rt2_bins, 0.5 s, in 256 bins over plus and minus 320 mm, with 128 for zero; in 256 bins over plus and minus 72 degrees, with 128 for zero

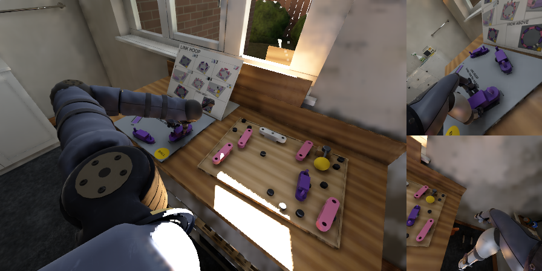R 500 -97 1061, 0 0 -100, 100 0 0, 96, tips 15 -12 123, 21 106 124, 4 106 125, -13 107 122, -28 104 102. L 333 601 781, 2 14 -99, 10 -99 -14, 31, tips 15 -21 124, 24 -68 125, 6 -68 125, -11 -43 56, -22 -42 51. Head 56 43. Camera 97 69 1281, 41 60 -69, 83 -56 0

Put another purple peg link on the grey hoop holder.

0 128 128 128 128 128 128 0 128 128 128 128 128 128 128 128 128 128 128 128 128 128 128 129 128 124 129 128 129 210 128 128 128 128 128 128 128 128 128 128 128 128 128 128 128 128 128
